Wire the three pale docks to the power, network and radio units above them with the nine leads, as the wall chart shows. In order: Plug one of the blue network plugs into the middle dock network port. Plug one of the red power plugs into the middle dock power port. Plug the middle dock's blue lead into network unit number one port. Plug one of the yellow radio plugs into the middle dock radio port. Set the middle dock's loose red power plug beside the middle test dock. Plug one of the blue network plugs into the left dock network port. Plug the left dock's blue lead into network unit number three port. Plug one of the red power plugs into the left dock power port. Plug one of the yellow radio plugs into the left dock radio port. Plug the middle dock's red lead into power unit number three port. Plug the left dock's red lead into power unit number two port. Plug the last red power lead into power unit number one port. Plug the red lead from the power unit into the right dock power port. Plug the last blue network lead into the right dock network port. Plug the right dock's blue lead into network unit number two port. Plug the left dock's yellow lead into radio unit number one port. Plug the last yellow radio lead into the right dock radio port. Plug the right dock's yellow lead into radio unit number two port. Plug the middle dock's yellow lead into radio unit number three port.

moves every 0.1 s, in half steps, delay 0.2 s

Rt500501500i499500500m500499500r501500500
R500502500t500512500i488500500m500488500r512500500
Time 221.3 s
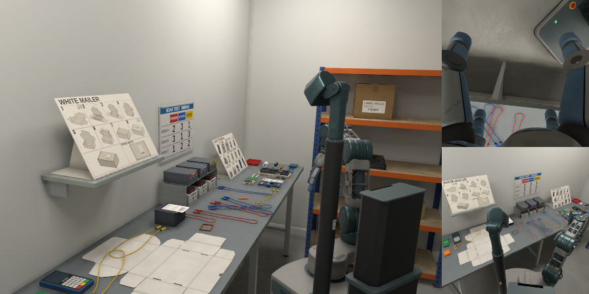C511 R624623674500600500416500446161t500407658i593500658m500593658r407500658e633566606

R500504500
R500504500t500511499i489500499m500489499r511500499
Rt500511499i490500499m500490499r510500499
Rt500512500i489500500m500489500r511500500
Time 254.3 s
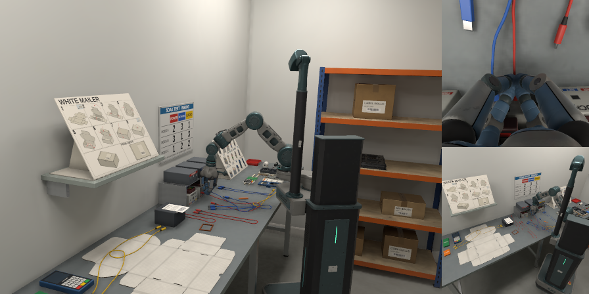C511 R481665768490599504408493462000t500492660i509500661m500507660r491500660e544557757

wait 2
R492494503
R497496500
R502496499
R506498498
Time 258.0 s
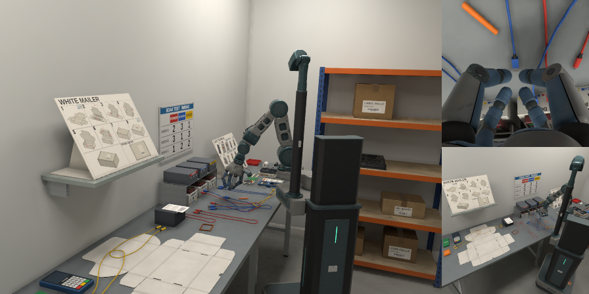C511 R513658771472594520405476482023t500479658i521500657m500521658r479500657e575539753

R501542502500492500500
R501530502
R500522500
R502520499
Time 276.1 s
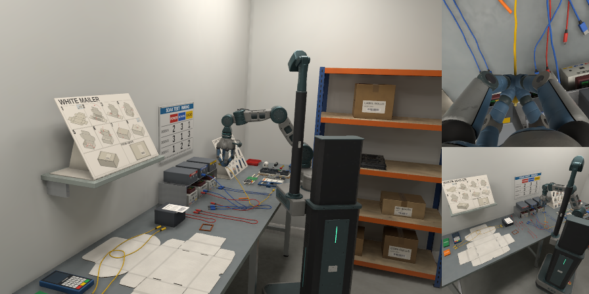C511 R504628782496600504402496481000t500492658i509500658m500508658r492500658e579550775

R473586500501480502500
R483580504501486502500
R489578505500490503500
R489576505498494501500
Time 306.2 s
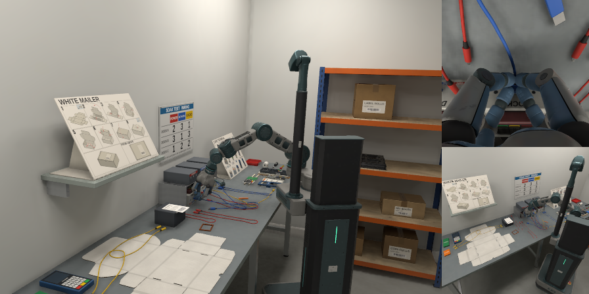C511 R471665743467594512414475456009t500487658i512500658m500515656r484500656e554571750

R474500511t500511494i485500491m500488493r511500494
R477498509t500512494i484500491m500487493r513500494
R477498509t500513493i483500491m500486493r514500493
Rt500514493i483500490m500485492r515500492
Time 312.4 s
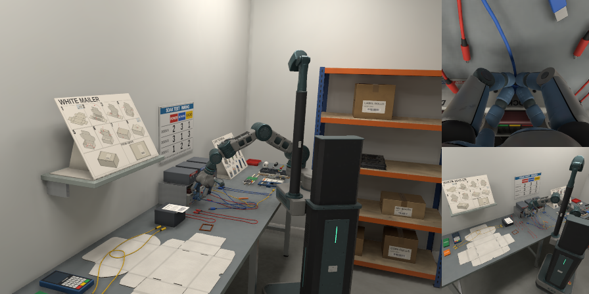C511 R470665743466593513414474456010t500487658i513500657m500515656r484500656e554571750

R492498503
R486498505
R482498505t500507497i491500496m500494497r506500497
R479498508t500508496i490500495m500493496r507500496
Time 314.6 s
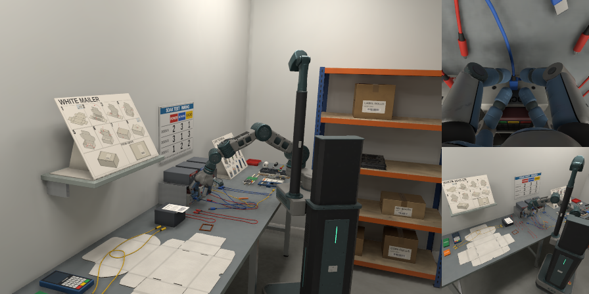C511 R468664743465593513414473456027t500478657i523500658m500523657r477500657e553572750

R518494495m500505501r494500501
R517496493m500496499r502500500
R509498496m500491498r509500498
Rm500491498r510500498
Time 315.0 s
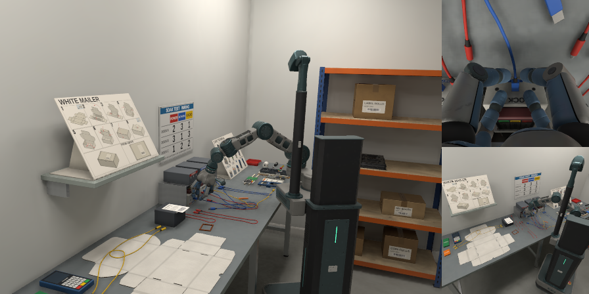C511 R472663742465593513414474457036t500478657i523500658m500532660r467500660e555570750

Rr507500498
Rm500497499
R498502501r502500499
R492508503
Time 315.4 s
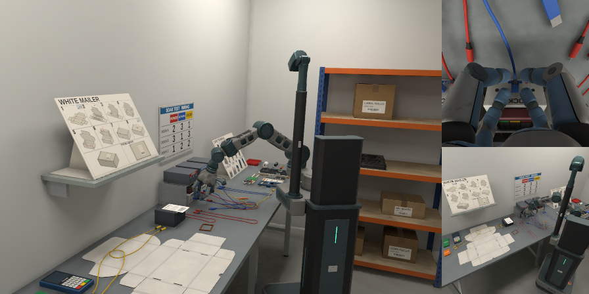C511 R472663742466593513414474457027t500478657i523500658m500524658r476500658e556569750

R489512505
R486512505
R490508503
hold
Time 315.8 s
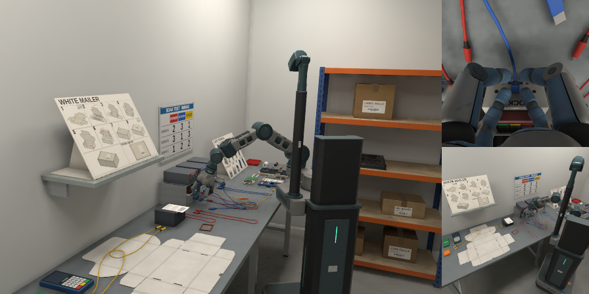C511 R471665743466593513414474457026t500478657i523500658m500523658r477500658e554570750

hold
Rt500504500i494500500m500494500r505500500
hold
Rt500504500i494500500m500494500r505500500
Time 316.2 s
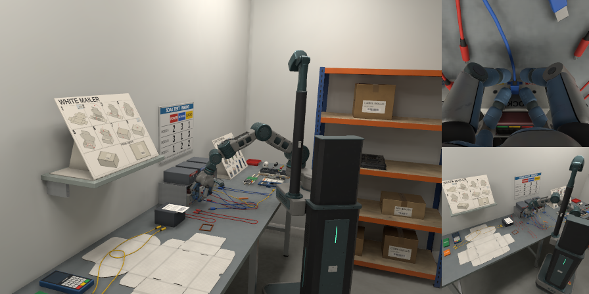C511 R470666743466593513414474457026t500478657i523500658m500522658r477500658e553572750

Rt500505500i494500499m500499499r500500499
Ri494500499r500500499
Rt500505500i495500500
Rt500505500i496500500m500499500
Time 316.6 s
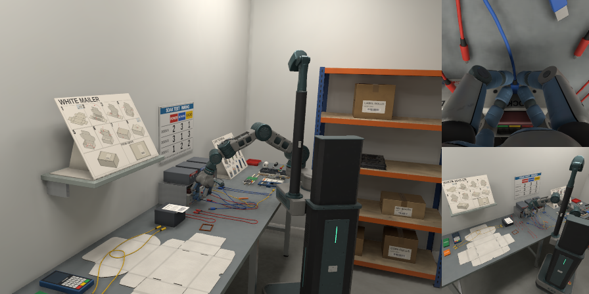C511 R470666743466593513414474457016t500484657i515500657m500519658r480500658e553571750

Rt500506497i492500496m500491496r509500496
Ri491500495m500490496r510500496
Rt500506497
hold
hold
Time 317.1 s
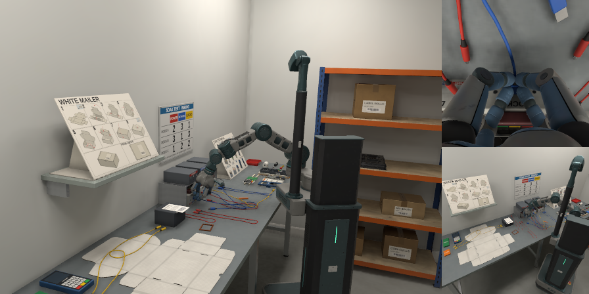C511 R470666743466593513414474457011t500486658i513500657m500515656r483500656e553571750

hold
R498500501
R498498501
hold
R498498501
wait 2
R502498499
R506498498
R506500498
Ri492500496
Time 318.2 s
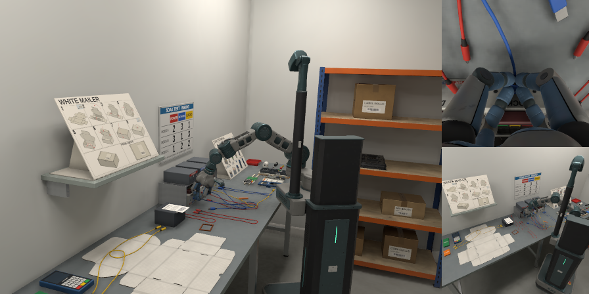C511 R470665743466593513414474457010t500486658i512500657m500515656r484500656e553571750

Rt500506497i491500496m500492497r507500497
R503500498t500507496i490500495m500491496r508500496
Ri489500495r509500496
Rt500503497i494500496m500494497r506500497
Rt500497500i503500499m500501500r500500499
Rt500492500i509500500m500506501r496500501
Ri509500501m500507501r495500502
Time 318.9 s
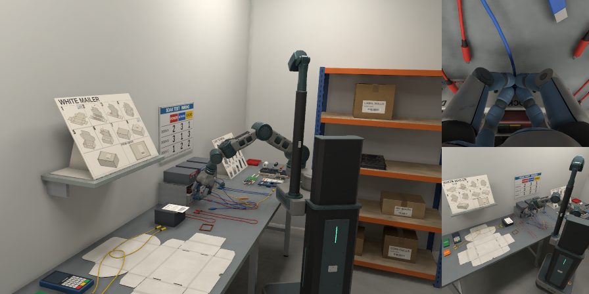C511 R470665743465593513414474457009t500487657i512500657m500515656r484500656e554571750

Rt500495501m500506501
R502498499m500502501r498500501
R509486496i501500500
R519472492500498500500
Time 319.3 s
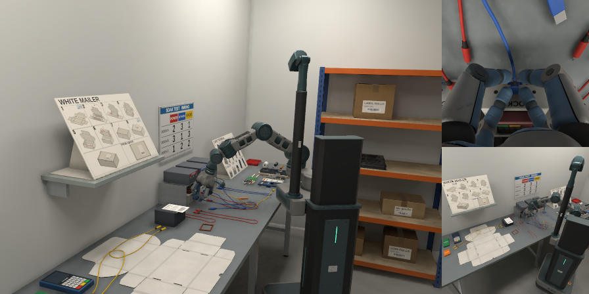C511 R471665743466593513414474457024t500479657i521500658m500521658r479500658e554571750

R528464485500490500500
R538468481500482500500
R549474468499468498500e548472513
R559480458500458497500e550472511
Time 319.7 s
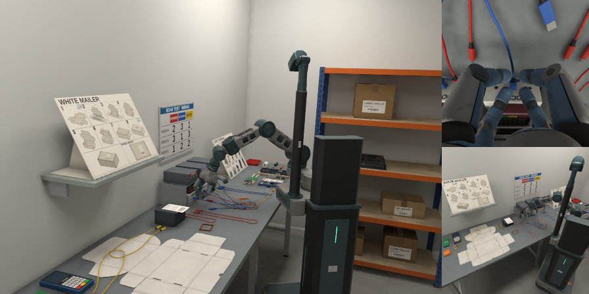C511 R475660740465593511416474452024t500479658i521500658m500521658r479500658e558567751

R565488454499454496500e546474509
R564496452499454496500e543474509
R554502459500460497500e535486505
R541502468499470498500e525490504
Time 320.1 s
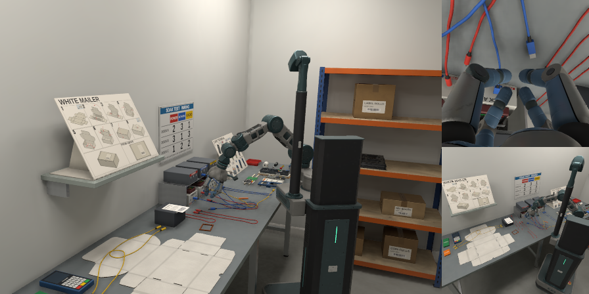C511 R487656731465594500434475429024t500479658i521500658m500521658r479500658e568561753

R523500481499484498500
R508500494
hold
hold
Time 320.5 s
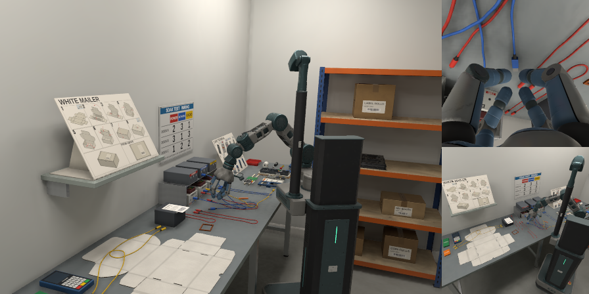C511 R495656725466594494448475418024t500479658i521500658m500521658r479500658e574558753

R498518501500498500500
R497540502500494500500
R496552501500494500500
R496552501500494500500
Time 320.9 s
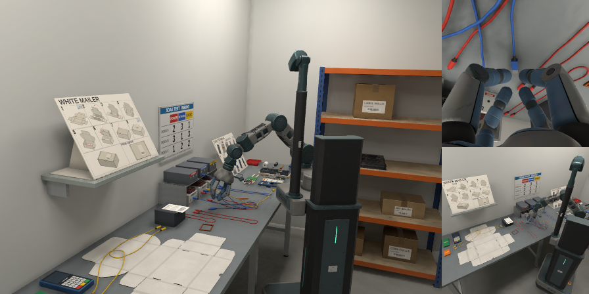C511 R495659725466594493448476418024t500479658i521500658m500521658r479500658e573559753

R497542500
R498530501500498500500
R501522502
R500518500
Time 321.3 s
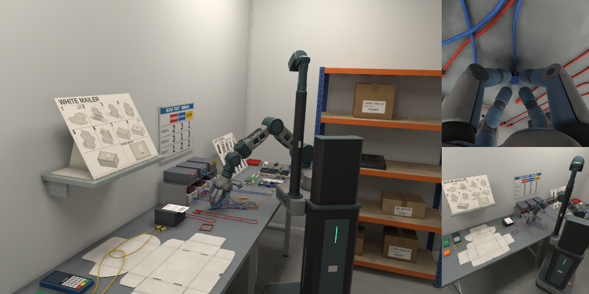C511 R494669725467594492451476416024t500479658i521500658m500521658r479500658e569563752

R500512500
Rm500500499
Rt500505500i496500500m500493499r506500500
Rm500494499
Ri496500501m500495500r506500500
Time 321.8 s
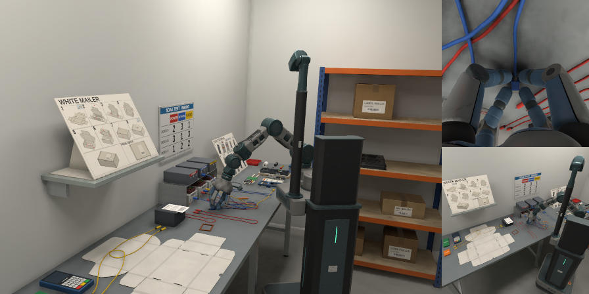C511 R494671726467594492452476416023t500480657i520500657m500521658r479500658e568565752

Rt500504501i497500501m500495500r506500500
Rt500504500i496500500r501500499
Rt500500501i496500500m500501500r500500499
Rt500505497i492500496m500490495r511500495
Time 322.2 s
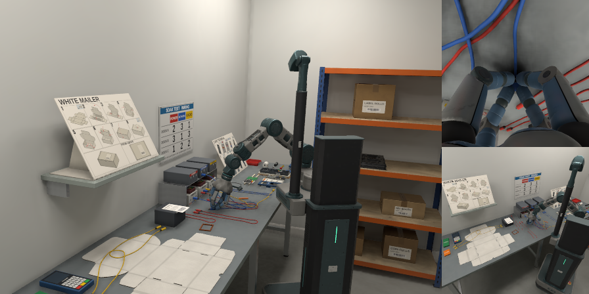C511 R494672725467594492452476416011t500486657i515500657m500515658r485500658e567565752

Ri493500496
Rt500506497i493500496
Ri493500496m500489494r513500494
Rt500506497i492500496m500487494r514500493
Ri491500495m500486493r515500492
hold
R500498500t500507497i490500495m500484492r517500491
R500488500t500507496i489500494m500483491r519500490
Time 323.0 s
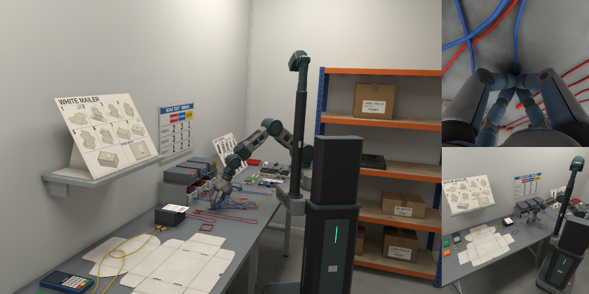C511 R494672726466594492452476416007t500490656i510500655m500515658r485500658e568565752

R500474500500502500500t500507496i488500493m500481490r520500489
R500464500500504500500
R501452502500508500500t500509495i486500491m500479488r522500487
R500432503500512500500i485500491m500478487r523500487
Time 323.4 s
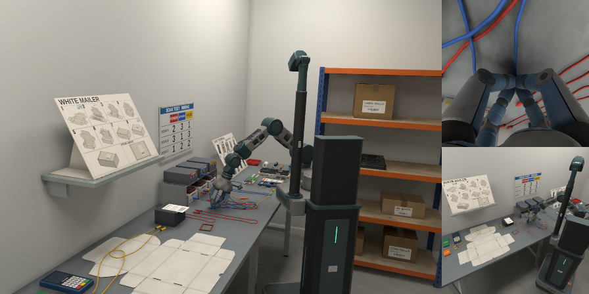C511 R494669725466594492451476416006t500491656i510500655m500515658r485500658e569564752

R502414506500516500500t500510494i484500490m500477486r524500486
R500402510500518500500t500511494i483500490m500476486r525500485
R501402522500522500500t500512493i482500488m500475484r526500484
R501410543500524500500i481500488m500474484r527500483
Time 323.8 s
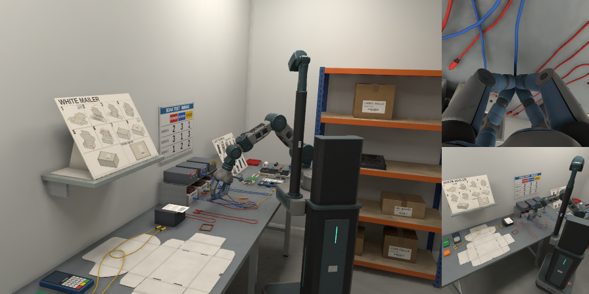C511 R494655726466594495444475421006t500491655i510500655m500515658r486500658e574557753

R502428569500526500500t500513492i480500487m500473483r529500482
R502454589500524500500i479500486m500471482r530500481
R504476600500524500500t500514491i478500485m500470481r531500480
R503490605500522500500t500515491i477500484m500469480r532500479
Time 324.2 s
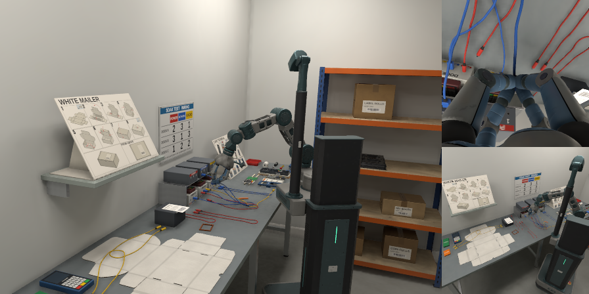C511 R494637735465594501432475431006t500491655i509500655m500515658r486500658e581550758

R503494605501520502500t500516490i476500483m500468479r533500478
R505498607501520502500i475500482m500467478r534500477
R505498604502520499500t500517489i474500481m500466477r535500476e511508534
R504498595502518499500i473500480m500466475r535500474
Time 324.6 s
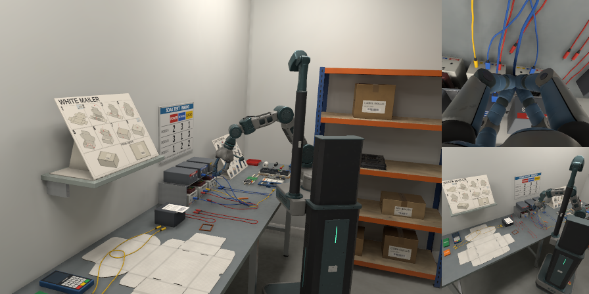C511 R495633757465593506422474443005t500491655i509500655m500515658r486500659e585548765

R501502580500516500500t500518488m500465475r536500474
R493510559501512502500t500519487i471500478m500464473r537500472
R486520539i470500477m500463472r538500471
R482524520t500520486i470500476m500462471r539500470
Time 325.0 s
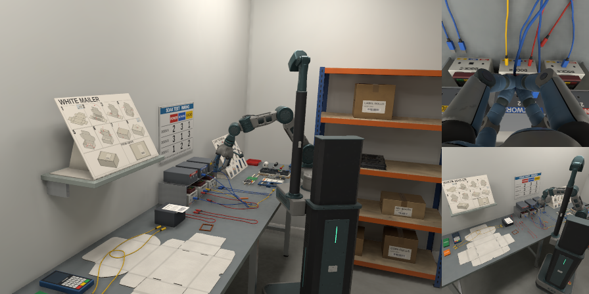C511 R496633778466594511415475454005t500491655i509500655m500515658r486500659e586550772

R486518508i469500475m500461470r540500469
R494508502t500521485i468500474m500460469r541500468
R498502501500502500500
Rt500523484i466500472m500459467r542500466
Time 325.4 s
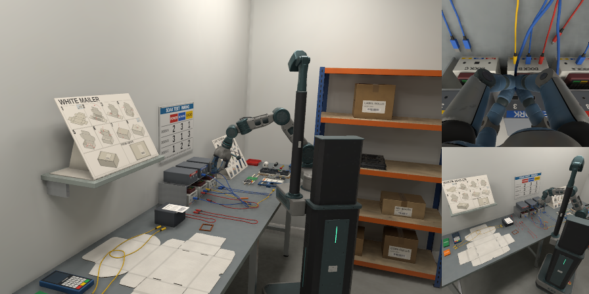C511 R493637783466593512414475456005t500491655i509500655m500515658r486500659e582552774

R500500500500500500500t500523483i466500471m500458466r543500465
R496498501t500524482i465500470m500457464r544500463
R489498505500498500500i464500469m500456463r545500462
R483500507
